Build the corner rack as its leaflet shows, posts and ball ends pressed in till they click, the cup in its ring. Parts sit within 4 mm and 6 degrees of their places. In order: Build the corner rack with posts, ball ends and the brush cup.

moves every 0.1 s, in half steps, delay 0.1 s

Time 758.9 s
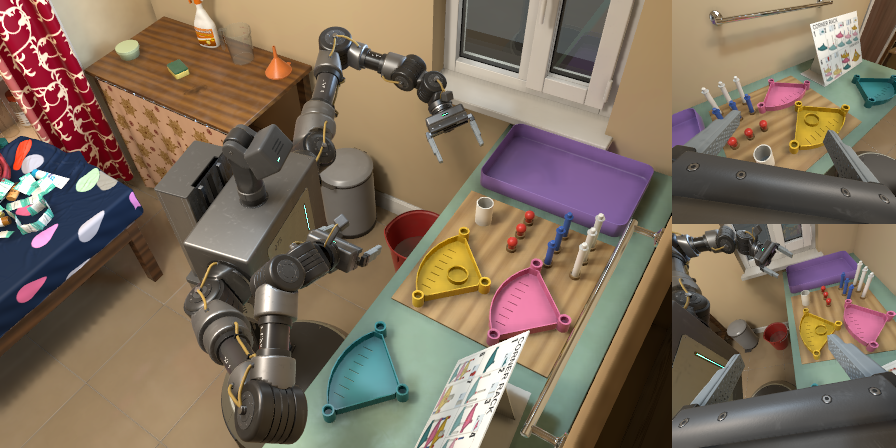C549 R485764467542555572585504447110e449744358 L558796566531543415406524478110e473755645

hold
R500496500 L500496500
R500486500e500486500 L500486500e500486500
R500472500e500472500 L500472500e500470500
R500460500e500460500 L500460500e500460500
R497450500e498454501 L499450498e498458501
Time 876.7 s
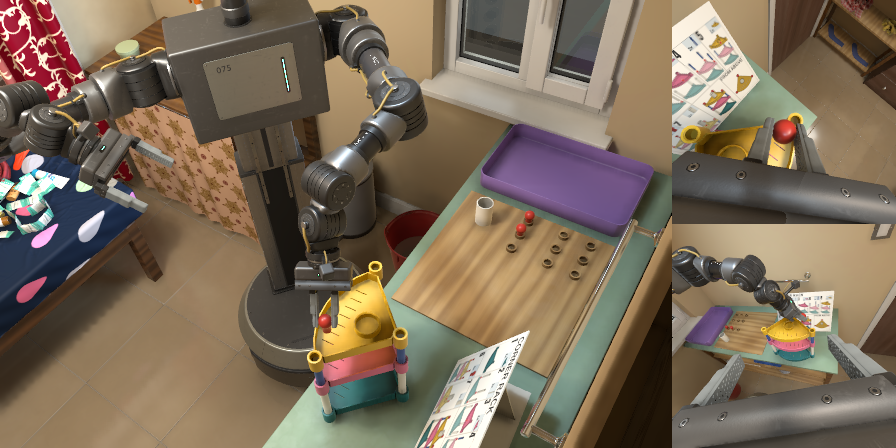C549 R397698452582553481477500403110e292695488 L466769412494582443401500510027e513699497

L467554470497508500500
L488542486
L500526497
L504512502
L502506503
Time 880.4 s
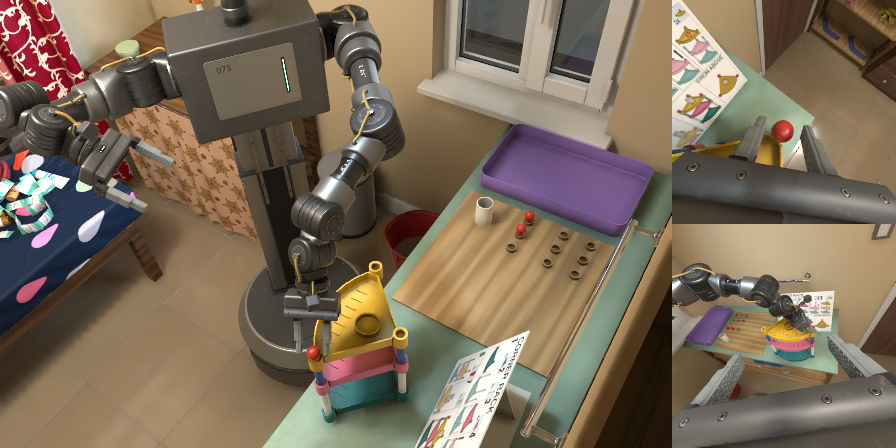C549 R397698452582553481477500403110e292695488 L461781407492582443401500514046e501709494

L549440556500490500500
L566460574503486500500
L579480582503484500500e594476534
L582496582501484502500e591486536
L582512582502482499500e580496537
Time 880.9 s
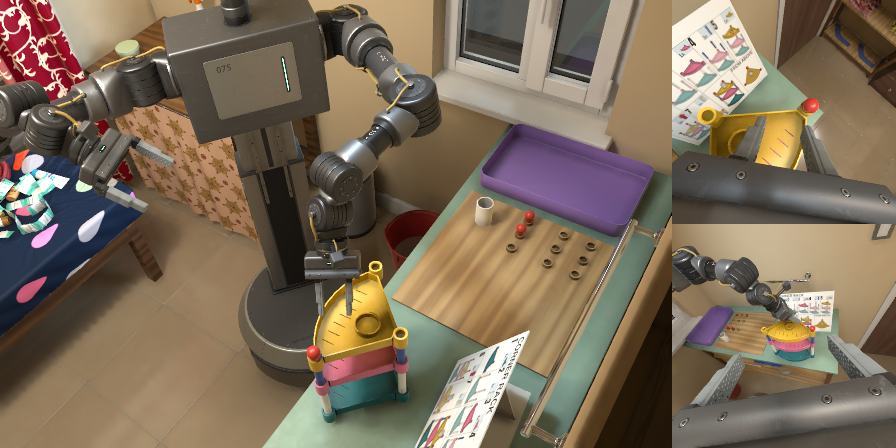C549 R397698452582553481477500403110e292694488 L475769423498582443400500503046e521700500

L582522582502480499500e573504539
L580530580503480500500e568508538
L582534579503480500500
L580538580503478500500
L579540579503476500500
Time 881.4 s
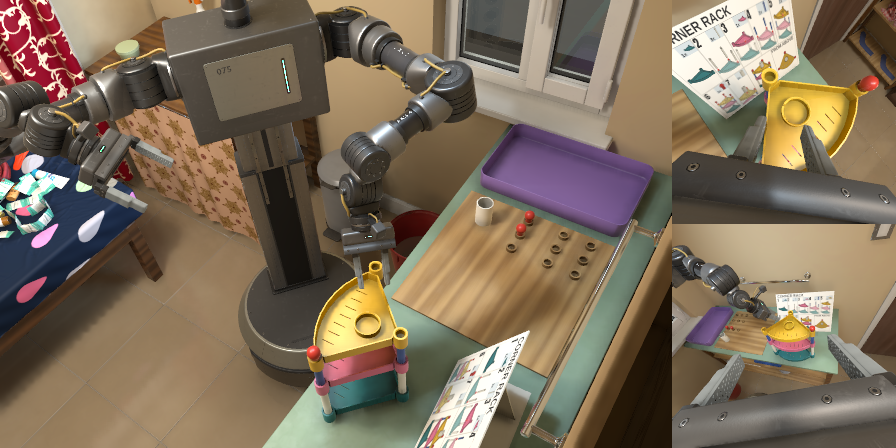C549 R397698452582553481477500403110e292695488 L498777446509583444401500484046e544701512

L578540577503476500500
L577542576502476499500
L577542576502476499500
L577542576502476499500e540504540
L577544576503476500500e540496540
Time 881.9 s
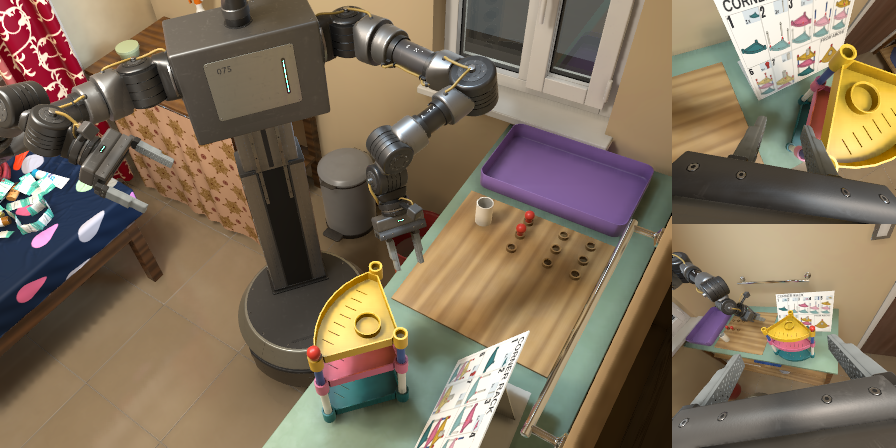C549 R397698452582553481477500403110e292695488 L518787466521583448407500463046e556706524

L578542577501474502500e542506549
L577544578501474502500e541518555
L577544578502474499500e542526553
L577542576502474499500e540526557
L578544577501474502500e540526572
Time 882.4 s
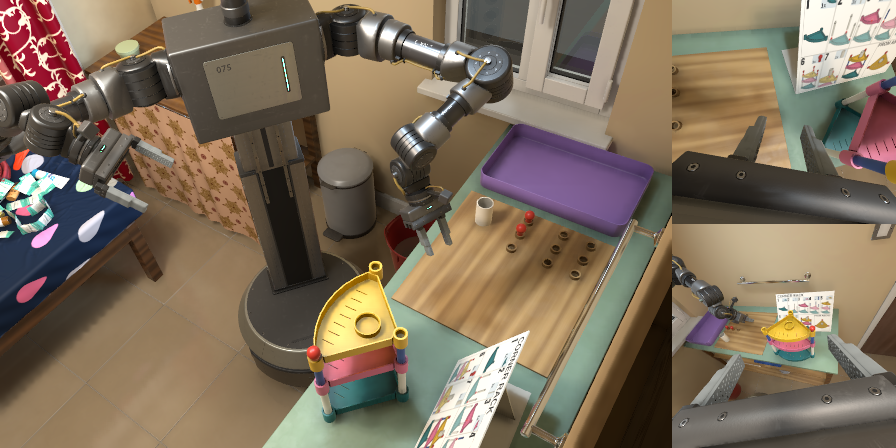C549 R397698452582553481477500403110e292694488 L536797484530584454417500445046e565709534

L575542577501476502500e542530581
L577542578500476500500e538530586
L578542580502476499500e536526587
L577542578501476502500
L575540577501476502500
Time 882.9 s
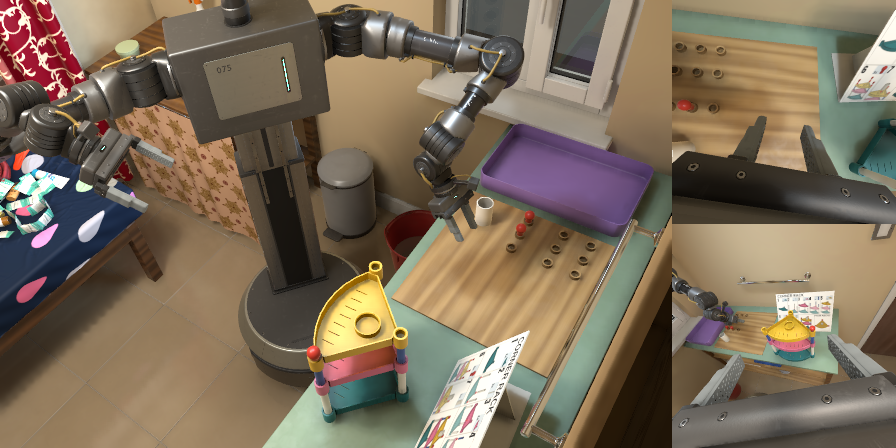C549 R397698452582553481477500403110e292695488 L556808504539584463431500428046e575716555

L575540577500478500500
L575542577500478500500
L577544578500478500500
L574544575500480500500
L574546575501482502500
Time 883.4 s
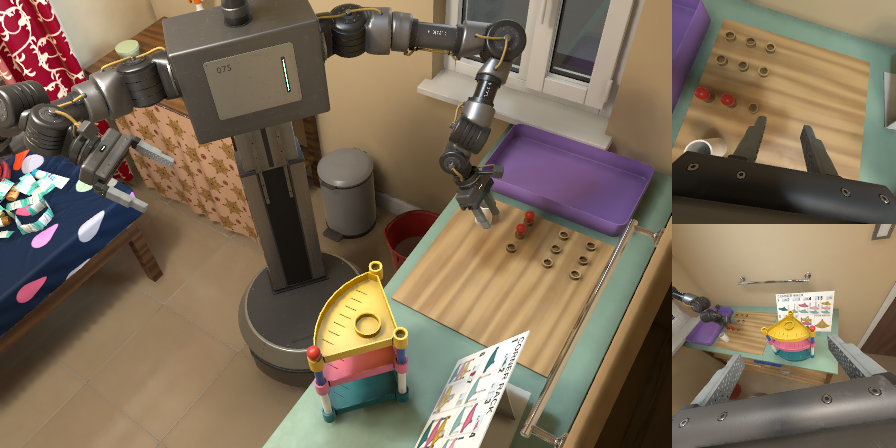C549 R397698452582553481477500403110e292695488 L576820524545585472447500415046e580720579

L575550572501484502500
L574554568498484501500e499502537
L570564561498484501500
L564570550500486500500
L547570533500490500500
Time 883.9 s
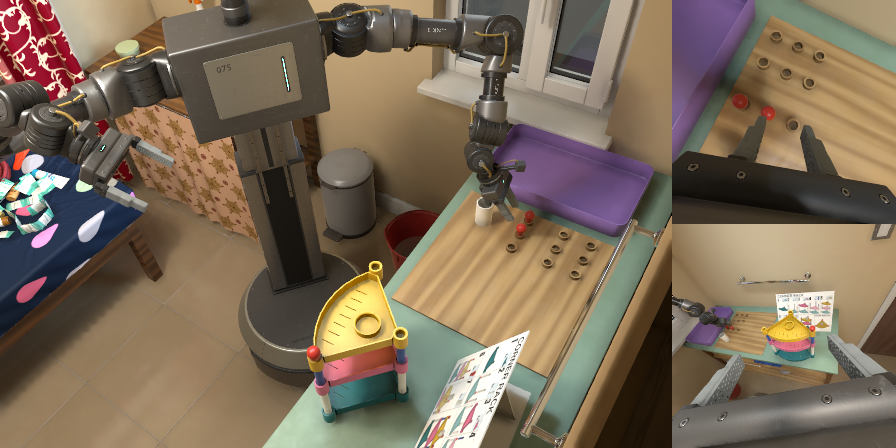C549 R397698452582553481477500403110e292694488 L595834541548585479460500408046e580721591

L529560514500494500500
L514542502
L506524498
hold
hold
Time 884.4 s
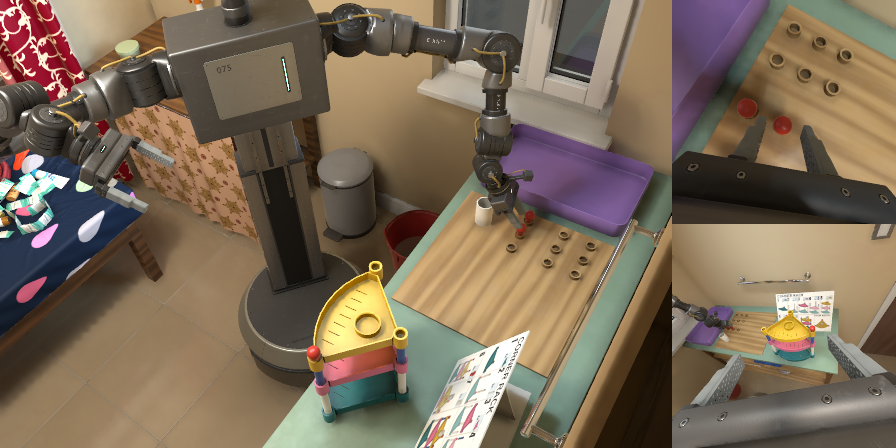C549 R397698452582553481477500403110e292694488 L601846544549585481464500407046e579728585

hold
L500500500
hold
L502508499
L506522498
L508534497
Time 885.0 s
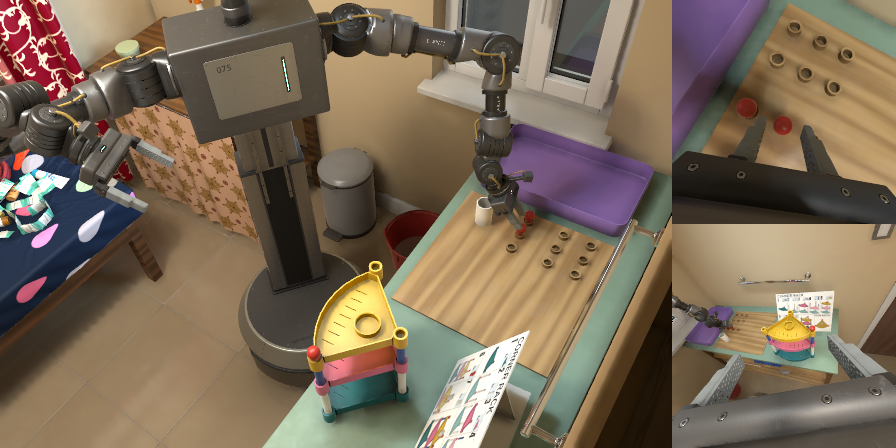C549 R397698452582553481477500403110e292694488 L601847544549585481464500407046e579729585

L509540496
L508536497
L505526497
L503514498
hold
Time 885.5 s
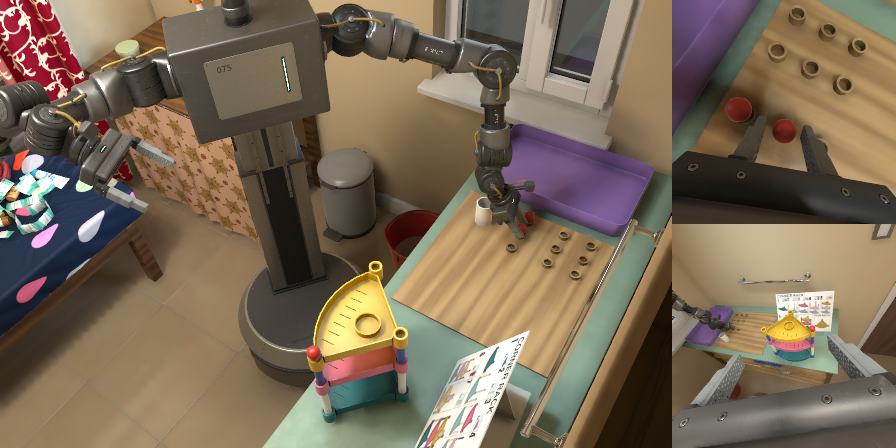C549 R397698452582553481477500403110e292694488 L603856543549585481464500407046e577735580

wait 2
L500500500500500500460
L500500500500500500460
L500500500500500500460
hold
L500498500500500500469
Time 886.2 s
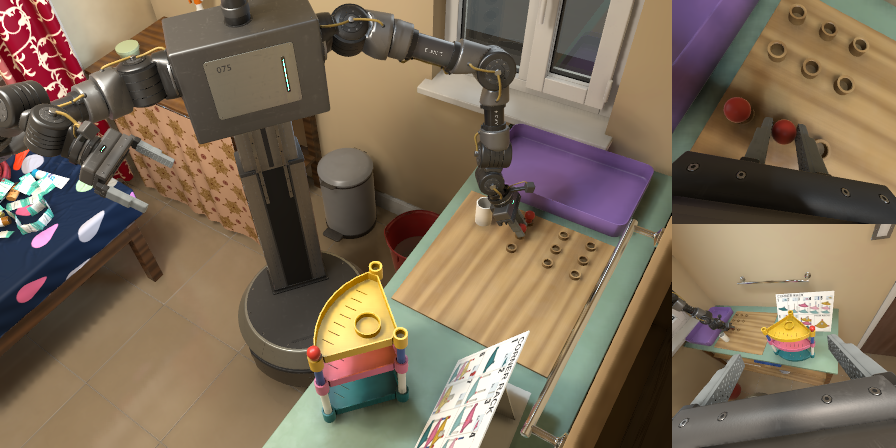C549 R397698452582553481477500403110e292694488 L603856543549585481464500407028e576736579

hold
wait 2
L500480503
L498456501
L494428492500504500500
L485412479500506500500
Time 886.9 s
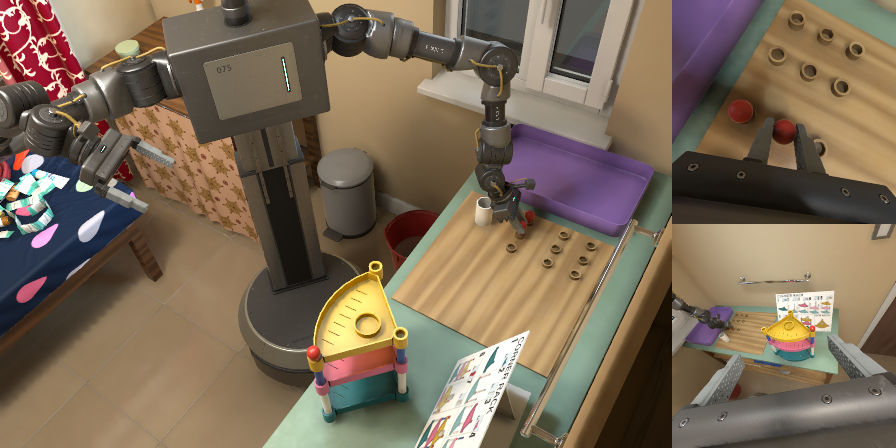C549 R397698452582553481477500403110e292694488 L603852543549585481464500407027e578733582

L471408462500510500500
L458410444500514500500
L450418432500516500500
L447424427500516500500
L443428422500518500500e503478469
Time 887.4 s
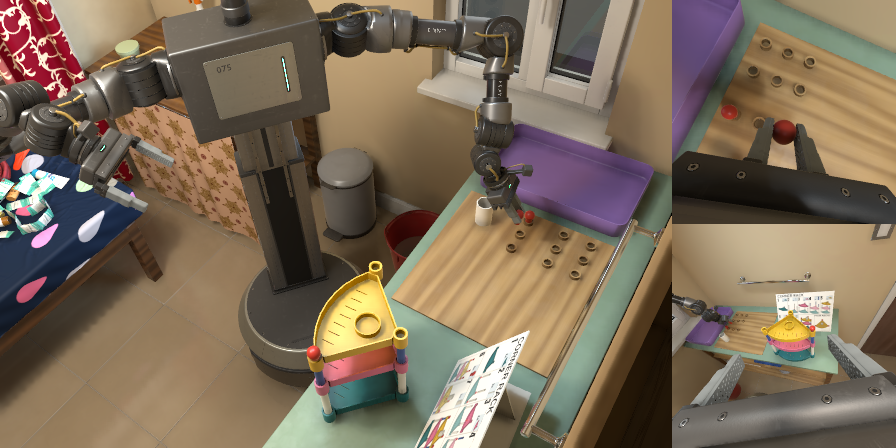C549 R397698452582553481477500403110e292694488 L595829532547585476455500411027e580721589

L442430421500518500500
L440432420500520500500
L440436420500522500500
L437438417500522500500
L437440417501522502500
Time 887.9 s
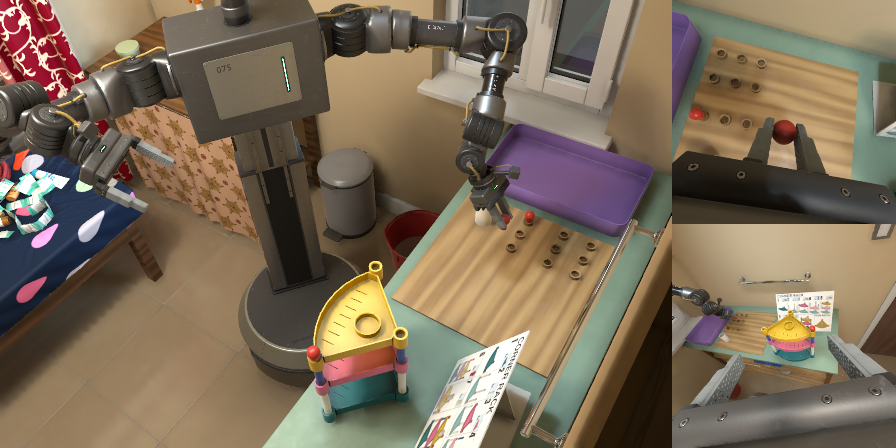C549 R397698452582553481477500403110e292694488 L580811512542585468440500420027e581716579

L437442417503522500500e489478422
L437442417500524500500e485472425
L436444418500524500500e482468425
L434444416500524500500e480472426
L434446416500524500500e474474428
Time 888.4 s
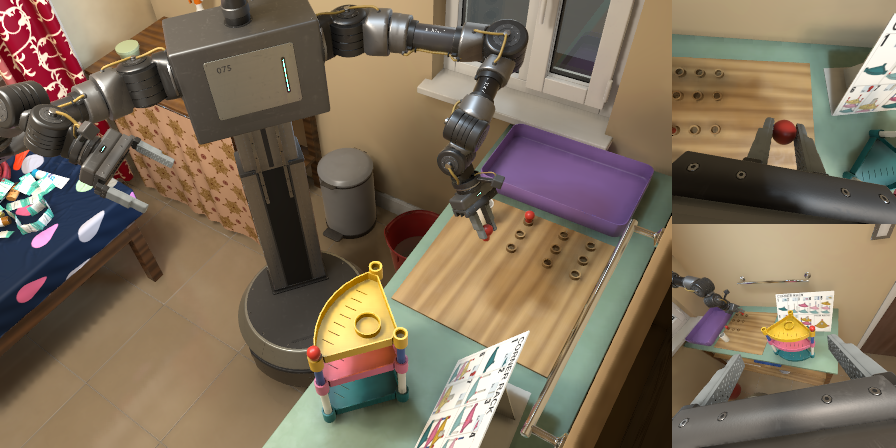C549 R397698452582553481477500403110e292695488 L564796491534585460424500434027e577710561

L433446415500524500500
L433446415500524500500
L433448415500524500500
L432450413500524500500
L433452415500524500500
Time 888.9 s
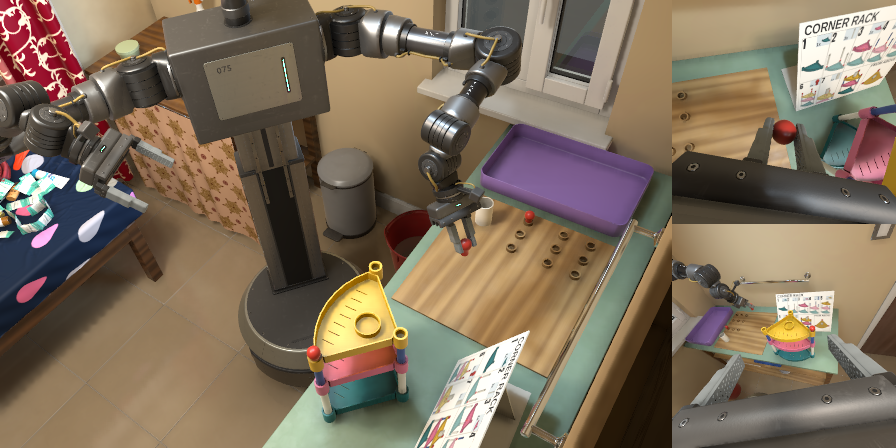C549 R397698452582553481477500403110e292695488 L546782469525585454412500452027e570703542

L432454416498522501500
L431458414498522501500e451476437
L431462412499520498500e444472437
L430466410499520498500
L428478411500518500500
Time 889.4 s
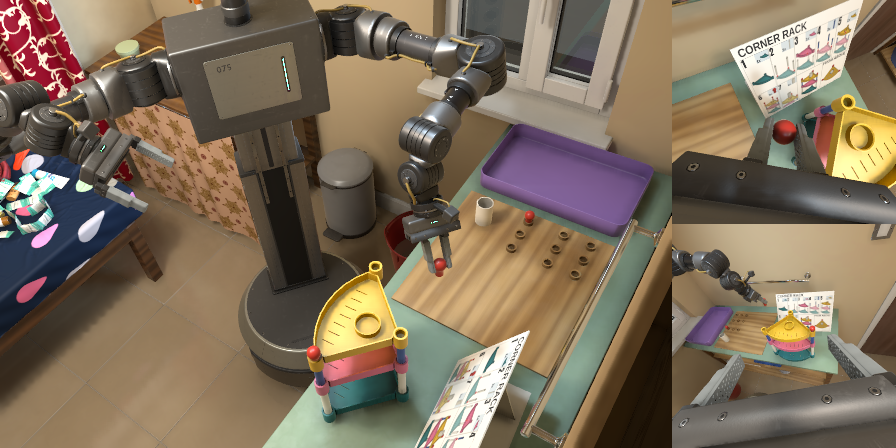C549 R397698452582553481477500403110e292694488 L529771446515585450404500471027e557697525

L426486408498518501500
L430512410498516501500
L436534418498514501500
L454550442500510500500
L473554465497506500500
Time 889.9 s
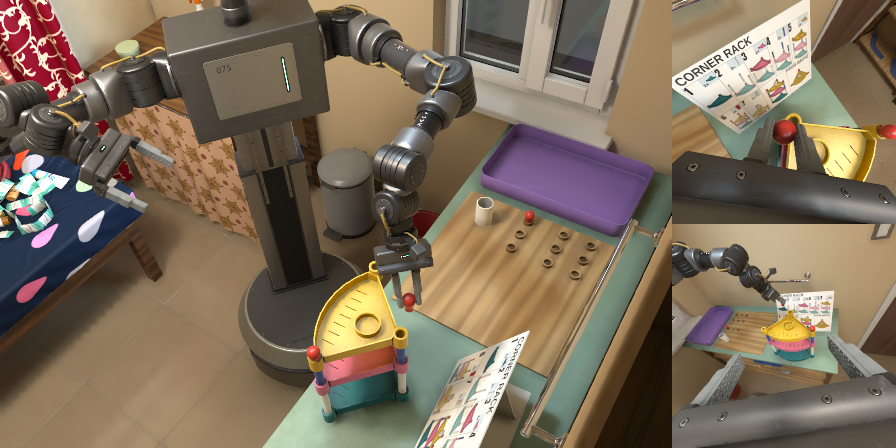C549 R397698452582553481477500403110e292695488 L510771423507586449401500485027e538699509

L490544485
L499528498
L502510503500500500500
hold
L500502500
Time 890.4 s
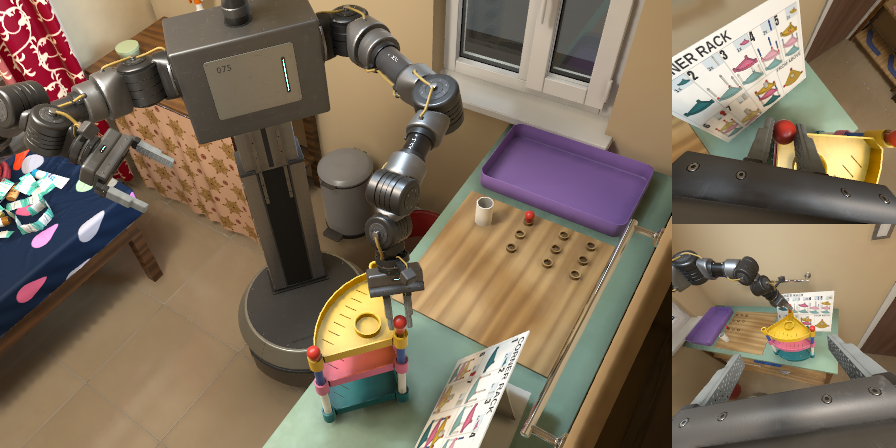C549 R397698452582553481477500403110e292695488 L507780418506585448401500488027e533705505

hold
L500500500
L501502502
L503506500
L502514499
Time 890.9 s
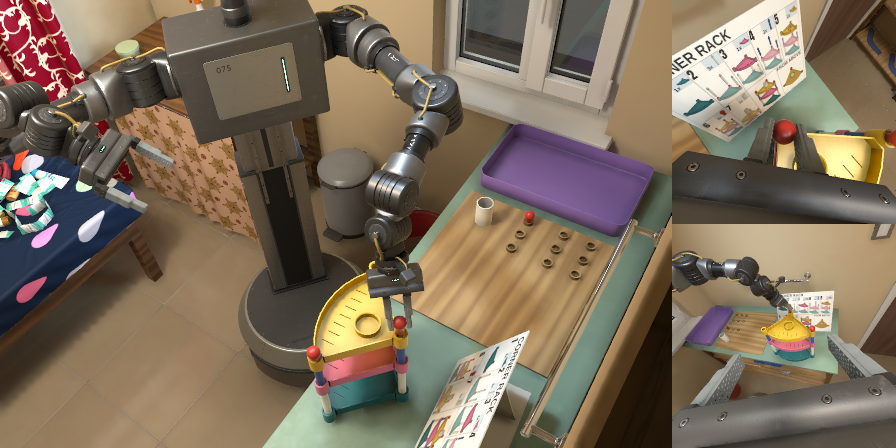C549 R397698452582553481477500403110e292695488 L507780418506585448401500488027e533705505

L499522498
L500528500
L500528500
L500524500
L501520502
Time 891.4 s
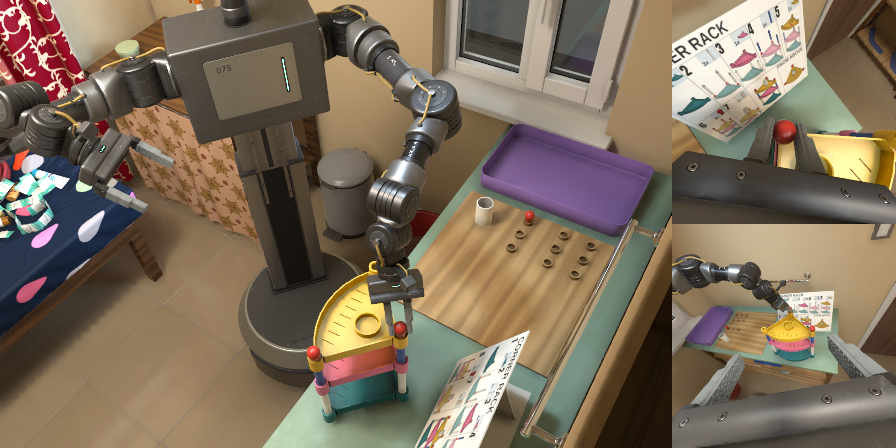C549 R397698452582553481477500403110e292695488 L507786418506585448401500488027e532708505

L501520502
L501522502
hold
L500522500
hold
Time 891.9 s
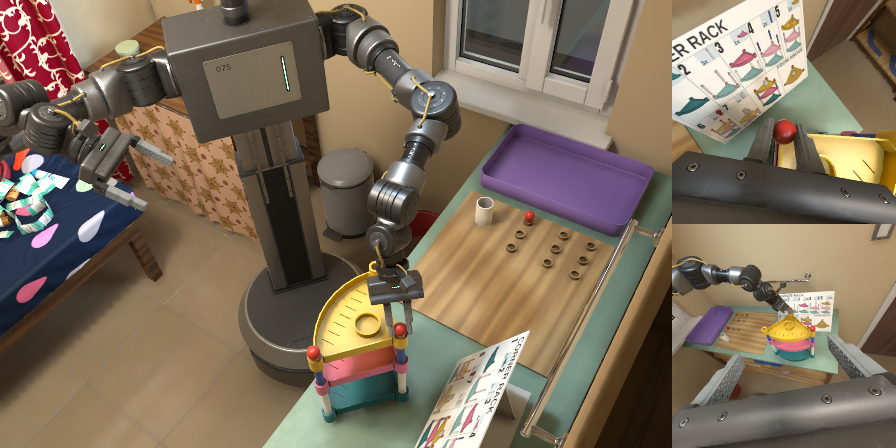C549 R396698452582553481477500403110e292695488 L507787418506584447401500488027e533710505

hold
L501512502
L501504502504500499519
L500502500
L500500500
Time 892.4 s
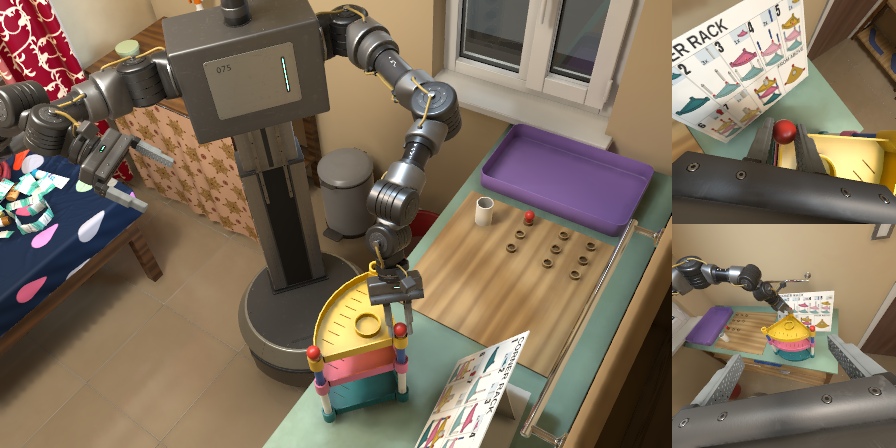C549 R397698452582553481477500403110e292695488 L507787418507585448401500488035e532709505

hold
hold
hold
hold
hold
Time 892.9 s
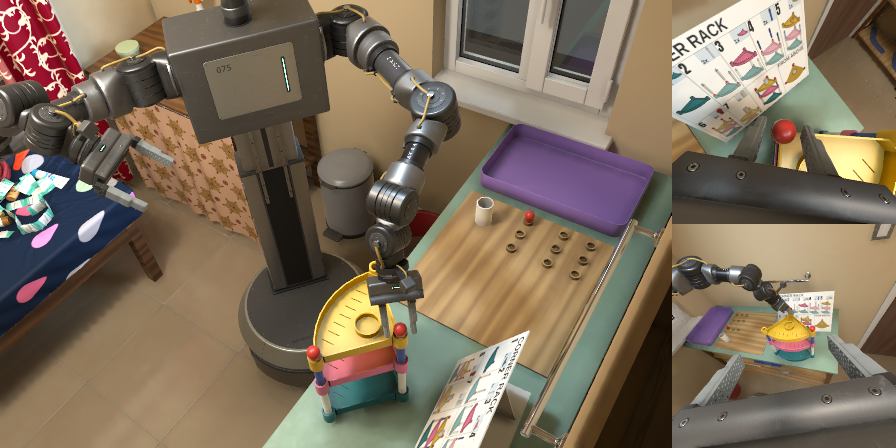C549 R397698452582553481477500403110e292695488 L507787418507585448401500488046e532709505

hold
L501480502
L502456506
L512434521500498500500
L524430542500494500500e540448526
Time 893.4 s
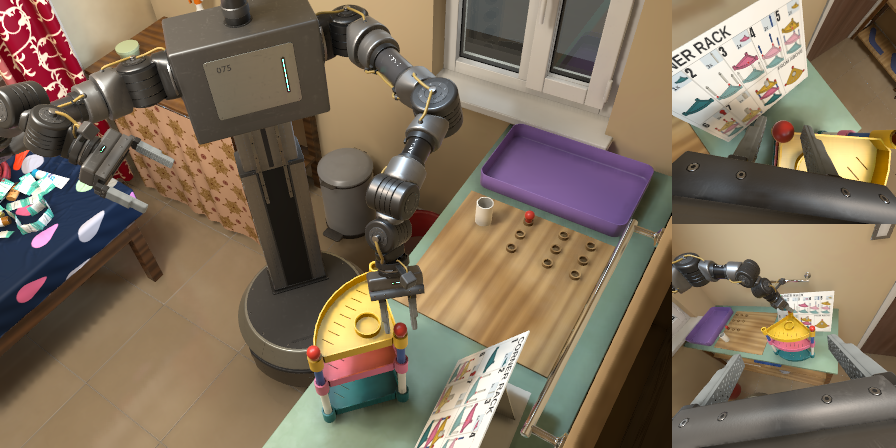C549 R397698452582553481477500403110e292695488 L507781419507585448401500488046e533706505

L542438563500488500500
L556458583500486500500
L565480594500484500500
L567498597501484502500
L566512595501482502500
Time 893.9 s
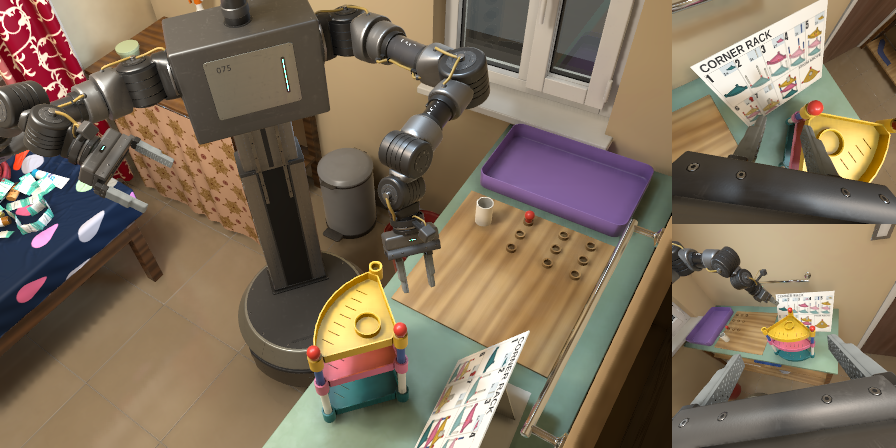C549 R397698452582553481477500403110e292695488 L519769437513585449403500477046e548697516

L566520595500480500500
L565528594502478499500e552506561
L567534592503478500500
L567538592503476500500
L564540592500476500500
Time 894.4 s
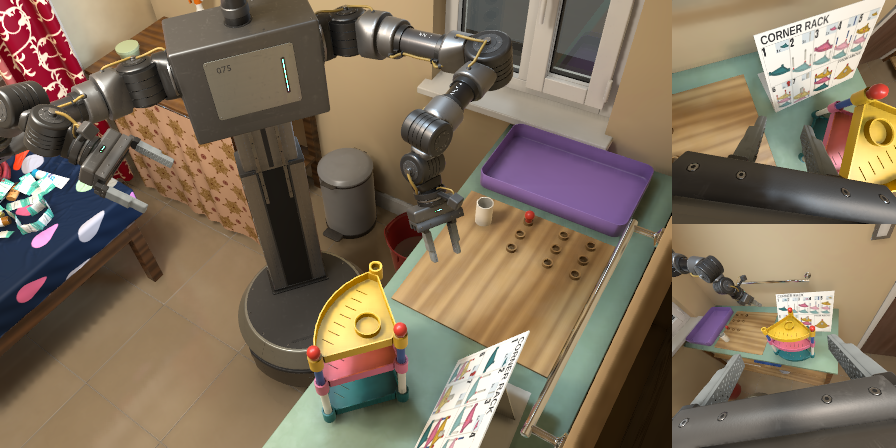C549 R397698452582553481477500403110e292695488 L537776461521585452409500460046e563699533

L566542591500476500500
L565544589500476500500
L562546589502476499500
L562546589502474499500e529520563
Re500502500 L563548587500474500500e526518572
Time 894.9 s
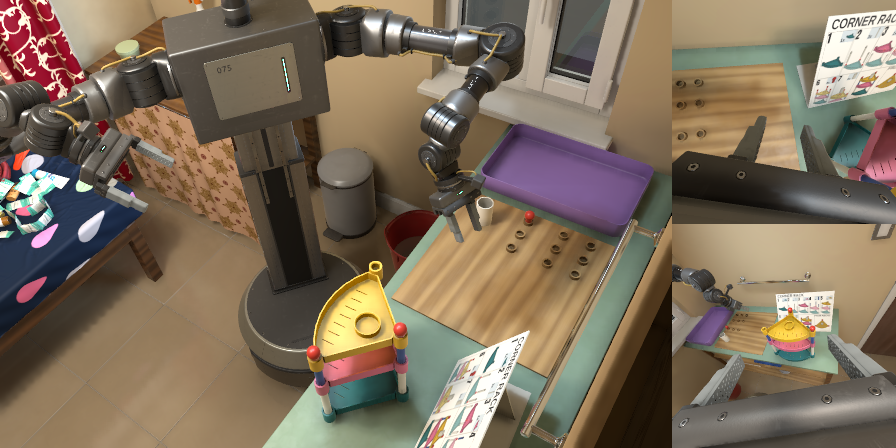C549 R397698452582553481477500403110e292695488 L553787485531585458419500441046e574705550

L563548587500474500500
L562550589501476502500
L562548586500476500500
L563552587500474500500
L562552586500474500500
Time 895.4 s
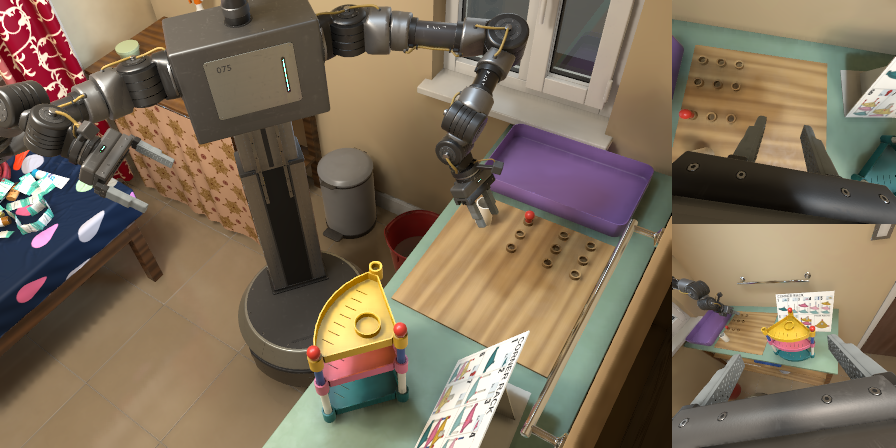C549 R397698452582553481477500403110e292695488 L569799507540585466435500424046e580711570

L562552586500476500500
L561552584500478500500
L561554584500478500500
L560556583500478500500
L559556581500480500500
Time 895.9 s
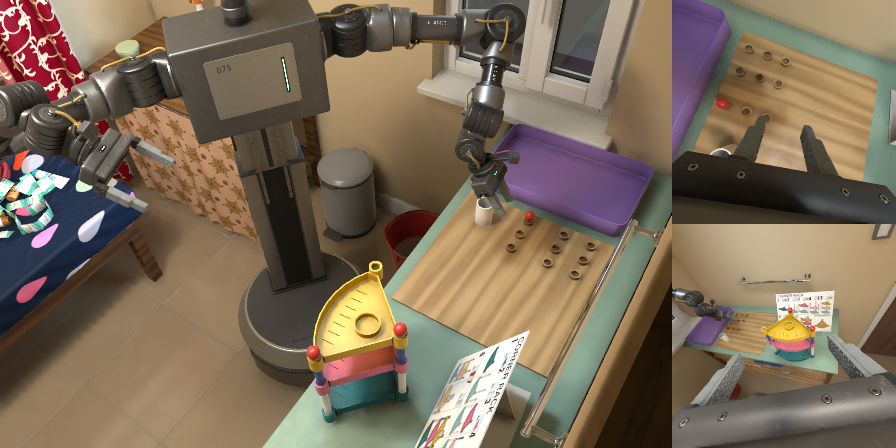C549 R397698452582553481477500403110e292695488 L585814529546585475453500412046e581715589

L559558578500482500500
L561562577500482500500
L559564574499484498500
L557572568499486498500
L554578560500486500500
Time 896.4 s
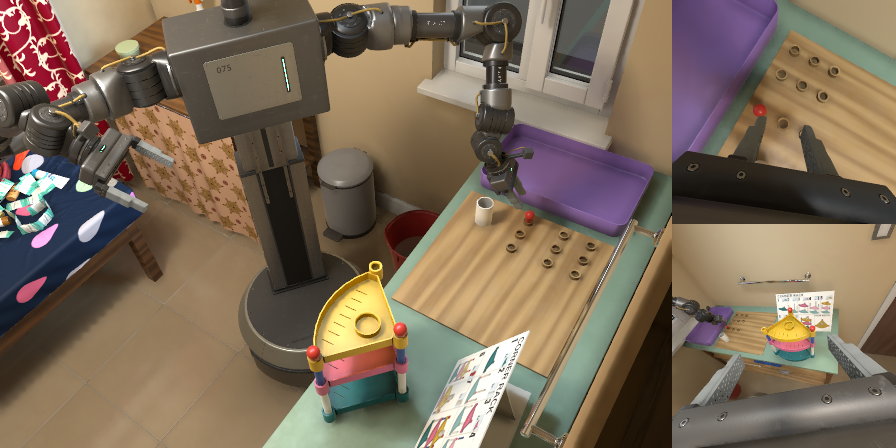C549 R397698452582553481477500403110e292695488 L601830549550585483468500405046e580718599

L542572539498490501500
L527560518498494501500
L513544505500496500500
L507526500
L502510499
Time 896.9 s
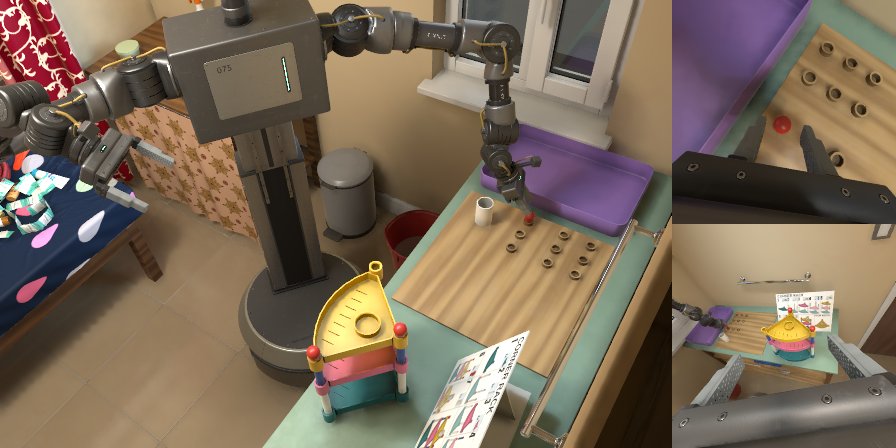C549 R397698452582553481477500403110e292695488 L609846556551585486474500403046e579726593

hold
hold
hold
hold
L504514499
L507528500
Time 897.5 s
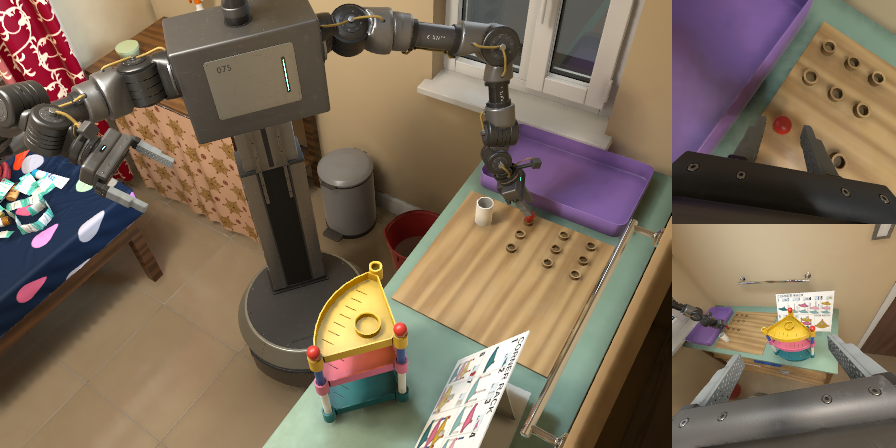C549 R397698452582553481477500403110e292695488 L610846556551585486475500403046e579727592

L509538499
L509540496
L506532498
L504520499
hold
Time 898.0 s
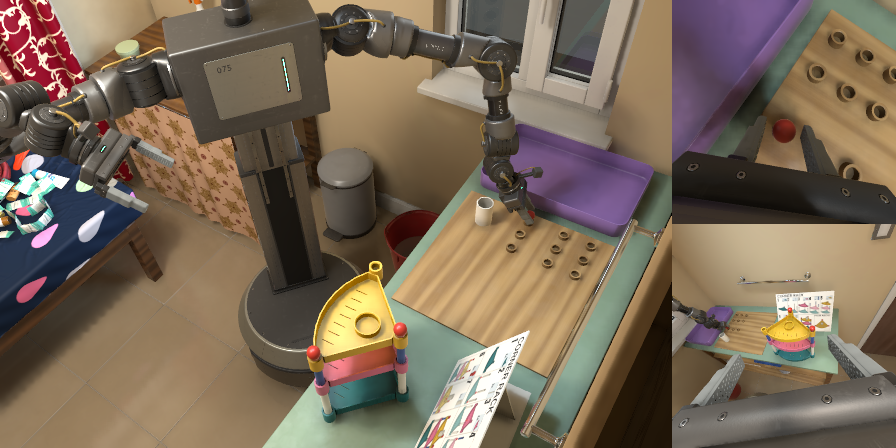C549 R397698452582553481477500403110e292695488 L612856555551585486474500403046e577735586

L500502500
L500500500
L500500500500500500460
L500500500500500500460
L500500500500500500460
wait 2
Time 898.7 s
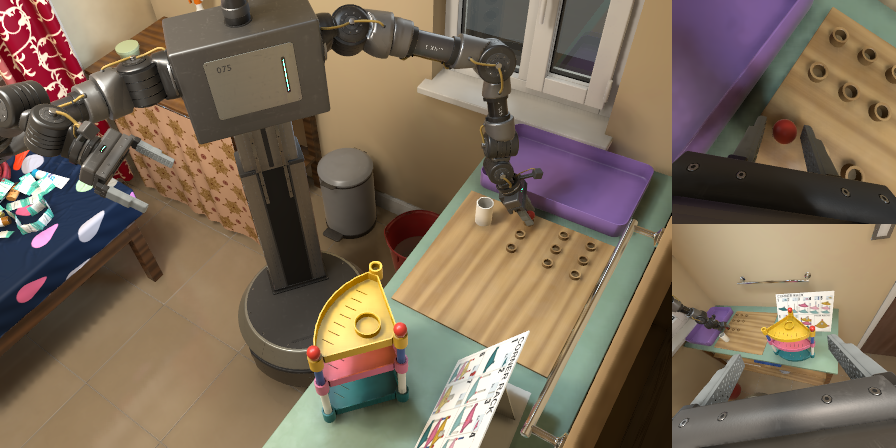C549 R397698452582553481477500403110e292695488 L612856555551585486474500403046e577735586

hold
L500500500500500500462
hold
hold
hold
L500478500
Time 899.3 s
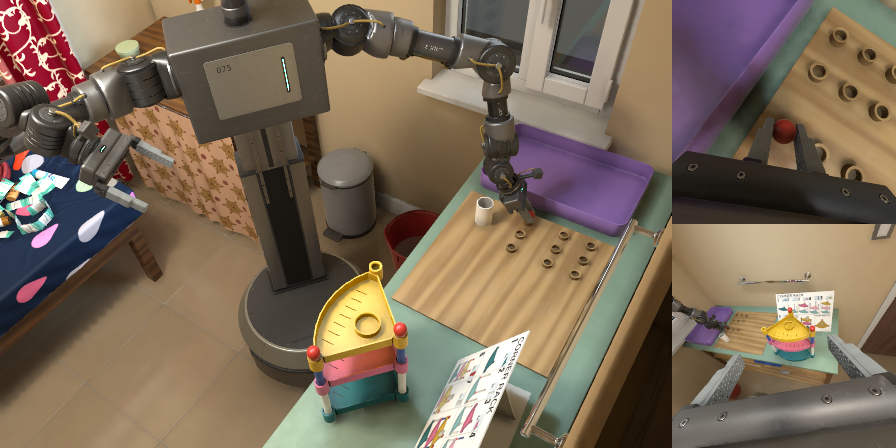C549 R397698452582553481477500403110e292695488 L612856555551585486474500403027e577735586

L499456498
L495432493500504500500
L486418483500508500500
L473410465500512500500
L459414448500514500500
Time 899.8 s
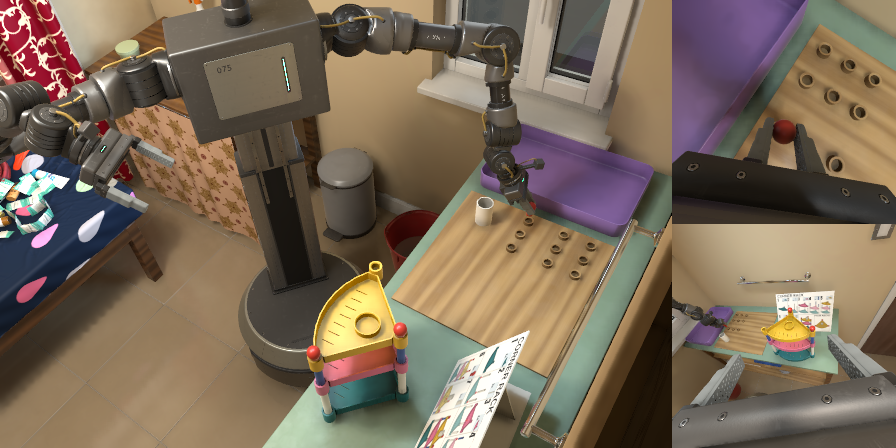C549 R397698452582553481477500403110e292695488 L611843554550585485472500404027e579726593

L451420437500518500500
L445428431501520502500
L441434429501520502500e504480492
L437436427500522500500e503482476
L437438427500524500500e502486472
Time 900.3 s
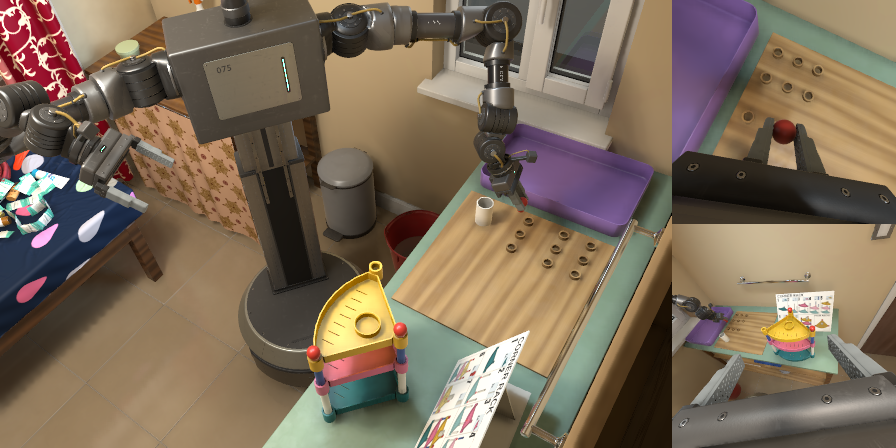C549 R397698452582553481477500403110e292695488 L598823538547585478457500410027e580717598

L434438426500524500500e502492467
L431442426500524500500
L432444428500526500500
L430444427500528500500
L429444430500528500500
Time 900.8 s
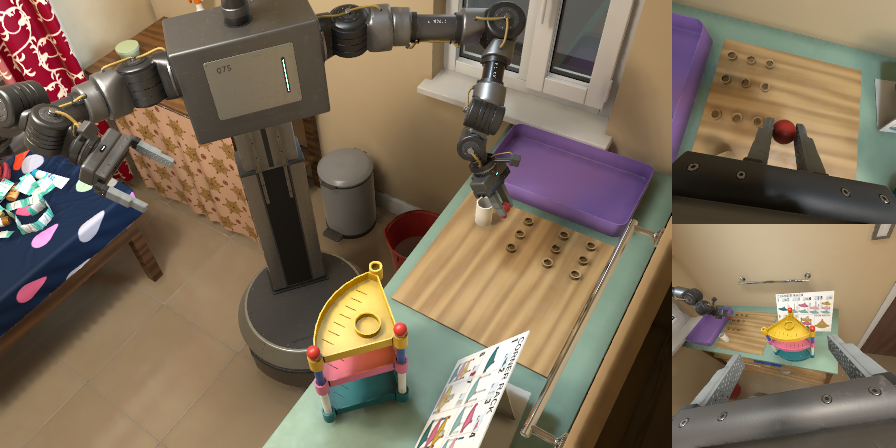C549 R397698452582553481477500403110e292695488 L581807519541585467438500421027e581715589

L428444431500526500500
L425444431500526500500
L423446432502528499500
L423448434502528499500e487472419
L423446434500528500500
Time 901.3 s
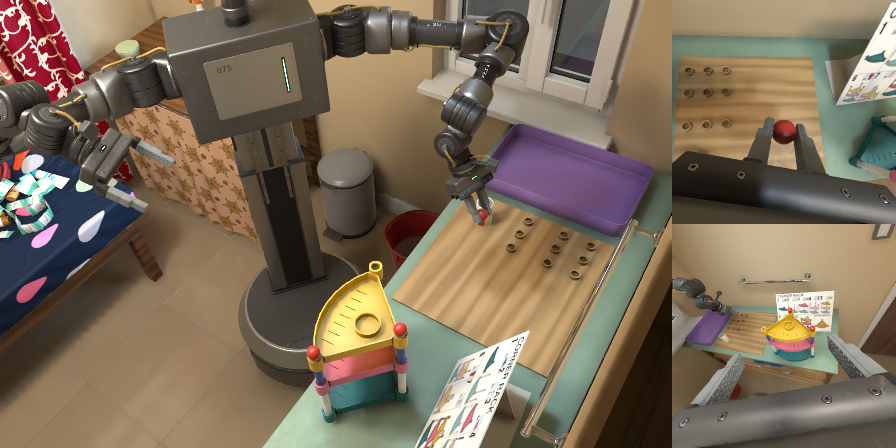C549 R397698452582553481477500403110e292695488 L562793502532585458421500439027e580711572

L419446437501528502500
L417448441501526502500
L414448440500526500500e467454418
L413450441500526500500e463444423
L411452445500524500500e458448422
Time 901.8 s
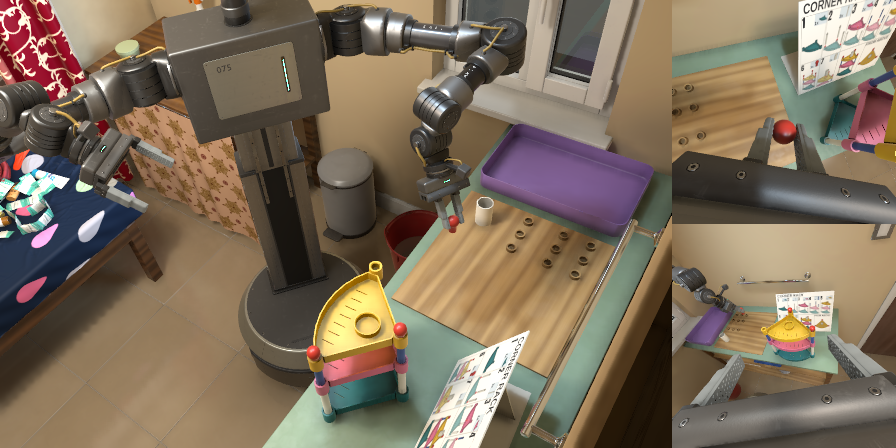C549 R397698452582553481477500403110e292695488 L541779485521585452408500460027e574703551

L406456449500524500500e453446426
L403462448500522500500e443448422
L402474454500520500500e441462426
L397486457500520500500e436478425
L398508462498518501500
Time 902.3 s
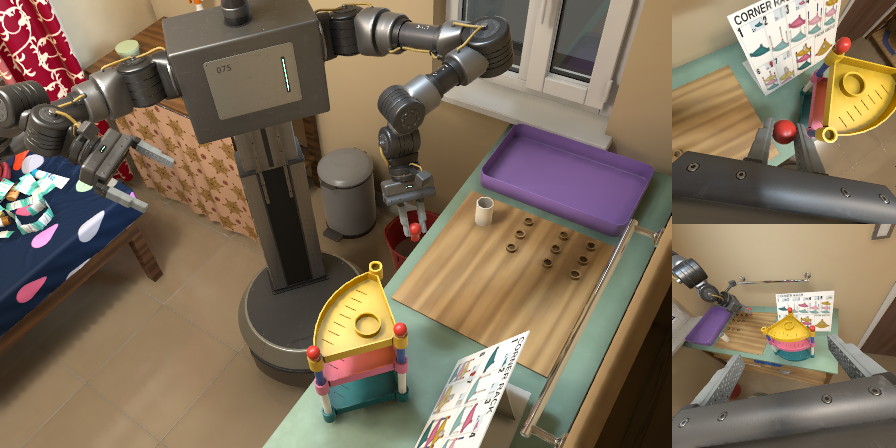C549 R397698452582553481477500403110e292695488 L516769472511585449402501480027e561690531

L404530467500516503500
L430546476501512502500
L458550485500508500500
L482540495
L496524501498502501500
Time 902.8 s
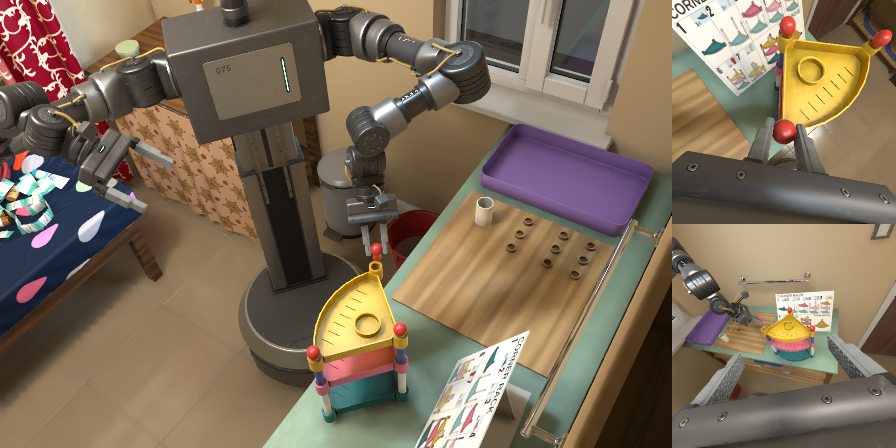C549 R396698451582553481477500403110e292695488 L496777464504586448400500492027e547695516

L502512503
hold
L500500500
hold
hold
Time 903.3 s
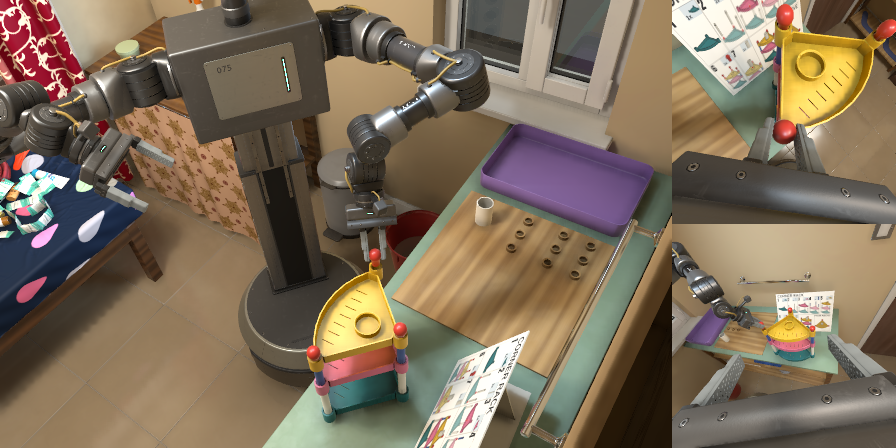C549 R397698452582553481477500403110e292695488 L495780464504585448400500493027e547698516

hold
L501504502
L500512503
L500522503
L500526500
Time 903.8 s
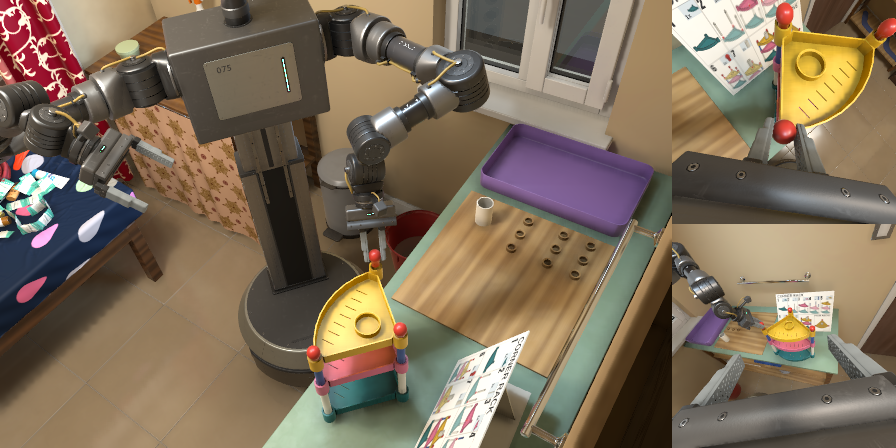C549 R397698452582553481477500403110e292695488 L495781464504585448400500493027e547699515

L502526499
L501526502
L501522502
L501518502
L500522500
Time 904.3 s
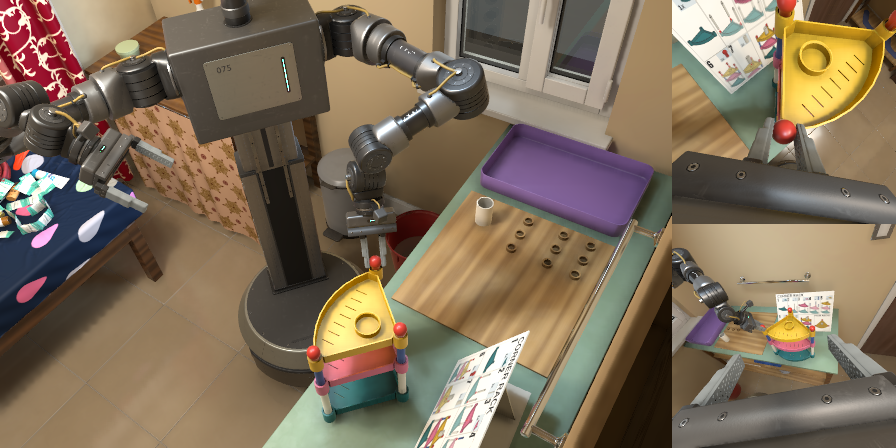C549 R397698452582553481477500403110e292695488 L495786464504585447400500493027e547703515

L502522499
hold
hold
L503512500e498496497
L503502500503500500519
